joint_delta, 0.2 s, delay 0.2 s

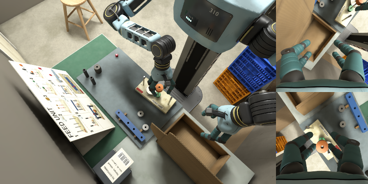R joints 62 19 -72 117 -122 91 -59, 375 60 135, 18 29 -94, 85 -53 0, 43, tips 19 -30 131, 19 30 131, -19 24 132, -19 -23 132. L joints 95 85 -79 125 -77 89 -103, 395 292 246, 14 -20 -97, -81 -58 0, 58, tips 19 37 131, 19 -37 131, -19 -38 131, -19 38 131. Torso joints 740. Base. Camera 673 217 847, -28 -28 -92, -73 69 1

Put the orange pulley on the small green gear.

R492502489493487486495501t500500500i500500500m500482495r500517494 L500500500499500500500501t500500500i500500500m500501500 B500500500
